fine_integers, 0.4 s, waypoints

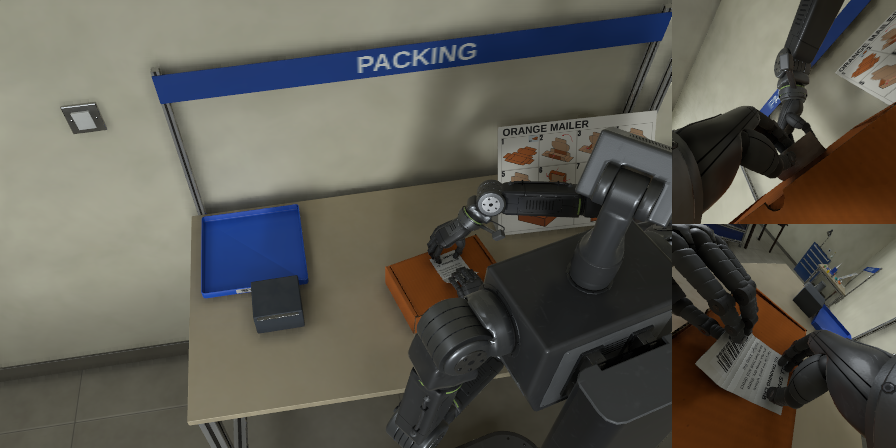R 461 -19 87, 0 0 -100, 12 99 0, 31, tips 13 17 104, 18 61 105, 3 61 105, -10 62 102, -23 63 92. L 381 -19 103, 90 -5 -43, -43 3 -90, 8, tips 14 -32 102, 17 -52 105, 4 -52 105, -11 -48 102, -23 -50 92. Base. Camera -333 519 1327, 62 -20 -76, -36 -93 -5
46146,-1877,8718,-1844,-31335,-34,3076,1265,1740,10440,1753,6083,10506,344,6070,10485,-1045,6190,10223,-2265,6326,9210,38137,-1888,10289,-14894,15749,-9964,754,1408,-3184,10222,1705,-5174,10540,362,-5221,10536,-1060,-4826,10215,-2312,-5013,9213,0,0,0

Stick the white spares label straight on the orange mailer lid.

46147,-1977,8376,-1842,-31305,15,3045,1222,1754,10443,1751,6093,10508,261,6266,10676,-1047,6176,10220,-2270,6320,9213,38160,-1891,10279,-14895,15754,-9957,1372,1312,-2590,10347,1705,-5574,10540,362,-5521,10536,-1060,-5626,10215,-2312,-5613,9213,7,0,2
